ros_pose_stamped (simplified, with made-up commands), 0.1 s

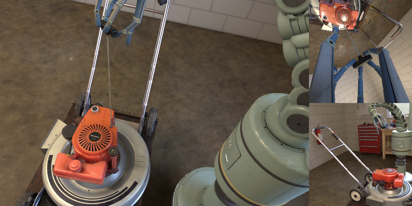R 611 -109 1137, 40 58 -71, 41 58 70, 95, tips 0 -110 189, 21 -7 191, 15 21 192, -15 21 191, -21 -7 191. Camera 424 445 1512, 2 -65 -76, -98 -17 12
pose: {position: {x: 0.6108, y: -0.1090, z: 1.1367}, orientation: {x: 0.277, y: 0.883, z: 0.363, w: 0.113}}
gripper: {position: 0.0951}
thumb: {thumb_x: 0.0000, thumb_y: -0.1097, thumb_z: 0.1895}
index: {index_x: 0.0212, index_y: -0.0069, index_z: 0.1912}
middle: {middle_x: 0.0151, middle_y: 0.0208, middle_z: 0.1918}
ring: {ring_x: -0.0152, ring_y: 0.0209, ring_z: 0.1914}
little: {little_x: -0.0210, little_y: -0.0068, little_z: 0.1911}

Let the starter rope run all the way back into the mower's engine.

pose: {position: {x: 0.6088, y: -0.1100, z: 1.1437}, orientation: {x: 0.276, y: 0.882, z: 0.363, w: 0.115}}
gripper: {position: 0.0801}
index: {index_x: 0.0136, index_y: -0.0040, index_z: 0.1879}
middle: {middle_x: 0.0088, middle_y: 0.0127, middle_z: 0.1886}
ring: {ring_x: -0.0097, ring_y: 0.0136, ring_z: 0.1884}
little: {little_x: -0.0138, little_y: -0.0041, little_z: 0.1879}
